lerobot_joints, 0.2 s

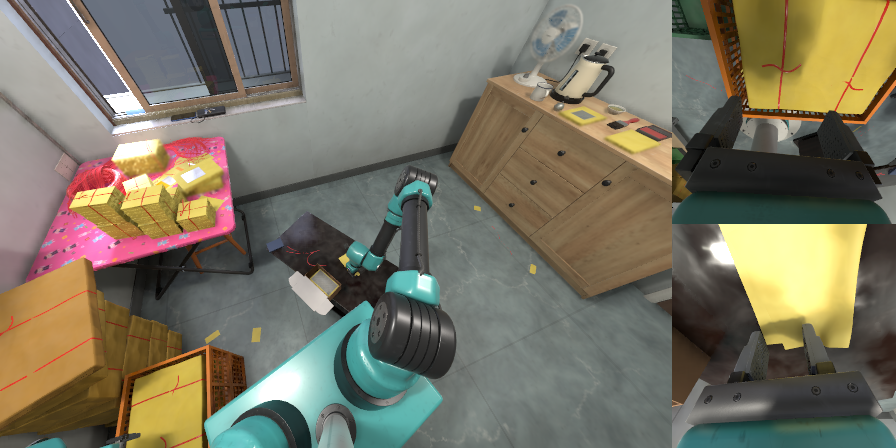R joints 49 74 118 -153 32 102, 363 -398 443, 0 -3 -100, 6 -100 3, 44. L joints 56 49 121 58 -13 -46, 227 528 607, 0 0 -100, 93 -36 0, 94. Camera 30 -42 1492, 48 -34 -81, -58 -82 0
{"right_j1.pos": 49.2, "right_j2.pos": 74.5, "right_j3.pos": 118.0, "right_j4.pos": -153.0, "right_j5.pos": 32.1, "right_j6.pos": 101.8, "right_grip.pos": 47, "left_j1.pos": 55.9, "left_j2.pos": 49.0, "left_j3.pos": 121.2, "left_j4.pos": 58.1, "left_j5.pos": -13.1, "left_j6.pos": -46.0, "left_grip.pos": 100}

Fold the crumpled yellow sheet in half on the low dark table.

{"right_j1.pos": 49.5, "right_j2.pos": 75.6, "right_j3.pos": 116.8, "right_j4.pos": -153.2, "right_j5.pos": 32.0, "right_j6.pos": 101.6, "right_grip.pos": 47, "left_j1.pos": 55.9, "left_j2.pos": 49.0, "left_j3.pos": 121.2, "left_j4.pos": 58.0, "left_j5.pos": -13.1, "left_j6.pos": -45.9, "left_grip.pos": 100}
